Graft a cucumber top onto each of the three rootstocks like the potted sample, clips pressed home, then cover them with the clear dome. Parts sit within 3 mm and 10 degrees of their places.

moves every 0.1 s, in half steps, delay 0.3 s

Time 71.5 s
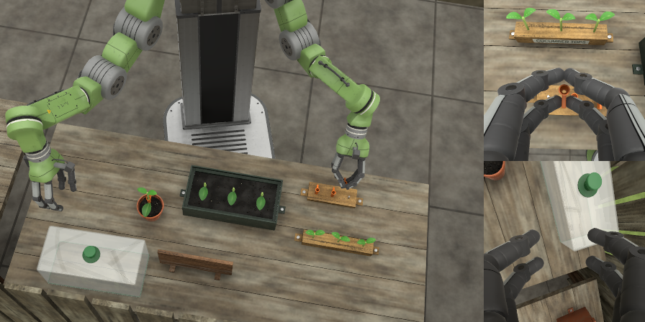C564 R401894411518592465466473410053t518465647i518534647m482534647r482466647e425873491 L595926440491577436401501515000t518506646i518493646m482491646r482509646e564897543

L388494519
L390494519i500503498
L390492519
L390492519
L390492519i500503499
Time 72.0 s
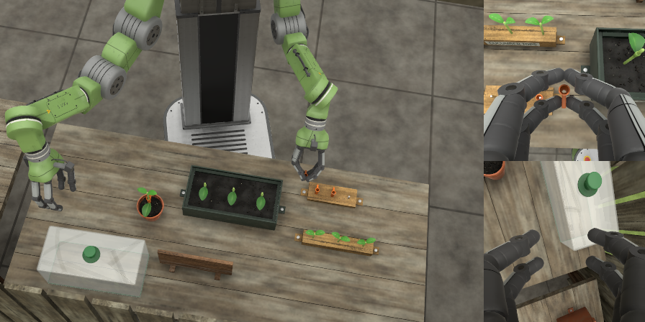C564 R400894411518592465466473410053t518465647i518534647m482534647r482466647e425873490 L565924444491577437401501515000t518506646i518493646m482491646r482509646e556897556

L390494519t500498499
L390492519
L390492519t500497499i500504499
L390492519
L390492519
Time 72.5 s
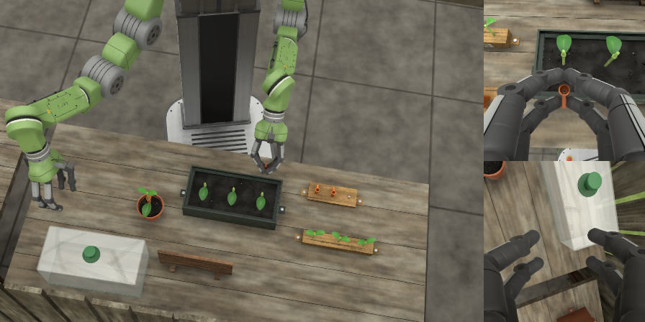C564 R400894411518592465466473410053t518465647i518534647m482534647r482466647e425873490 L535922448491577436401501515000t518506646i518493646m482491646r482509646e557896561

L390492517
L398494518
L417494515
L439494513
L467496507
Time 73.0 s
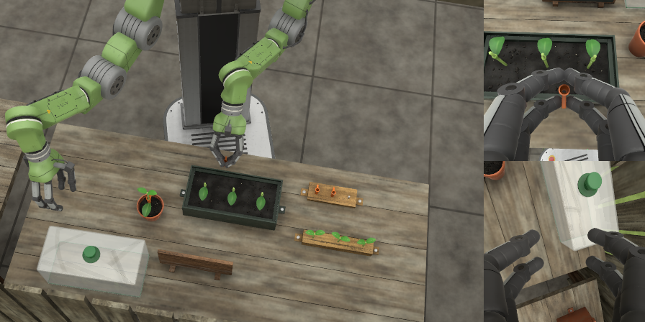C564 R400894411518592465466473410053t518465647i518534647m482534647r482466647e425873490 L509921452491576436401501515000t518506646i518493646m482491646r482509646e555895554

Lt500498499i500503498
L502498502
hold
hold
hold
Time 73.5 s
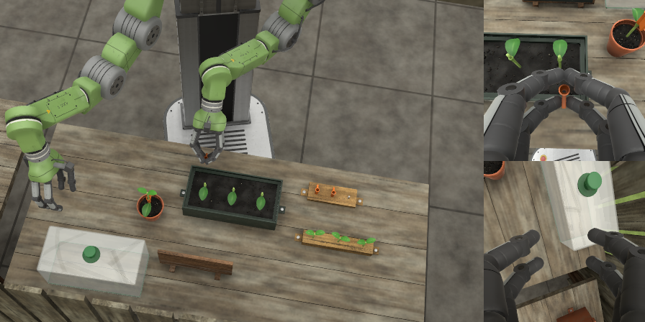C564 R400894411518592465466473410053t518465647i518534647m482534647r482466647e425873490 L495920454490577436401501516000t518506646i518493646m482491646r482509646e550894549

hold
L502500500i500504499
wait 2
Le494532494
hold
L505498488
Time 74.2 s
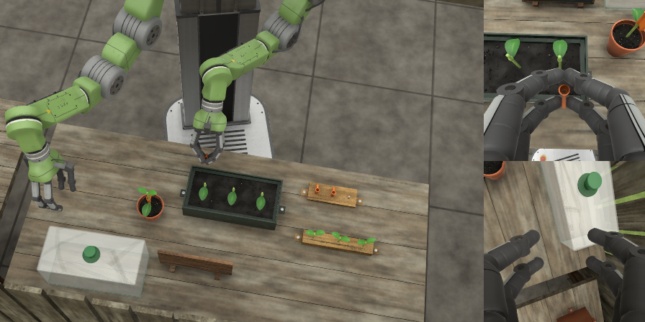C564 R400894411518592465466473410053t518465647i518534647m482534647r482466647e425873490 L495920454490577437401500516000t518506646i518493646m482491646r482509646e550894549

L507498460
L505502440
L499506438
L496508452
L496510474
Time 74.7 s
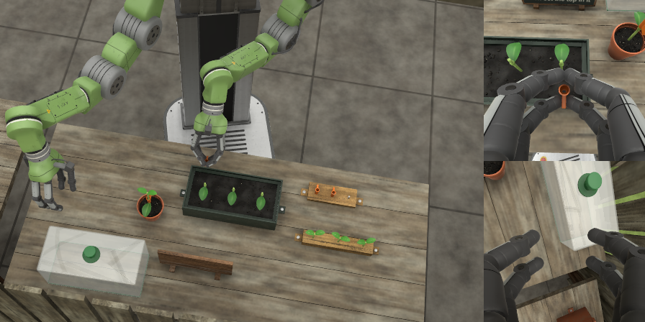C564 R400894411518592465466473410053t518465647i518534647m482534647r482466647e425873490 L495920450490577437401500516000t518506646i518493646m482491646r482509646e549895547

L499512490
L502514498
L502516502
L502516502
L502512502
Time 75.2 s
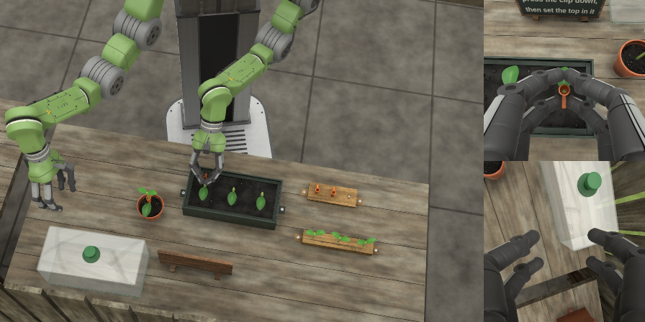C564 R400894411518592465466473410053t518465647i518534647m482534647r482466647e425873491 L494923439490577437401500516000t518506646i518493646m482491646r482509646e545894540

R502498502
L502500502
hold
hold
hold
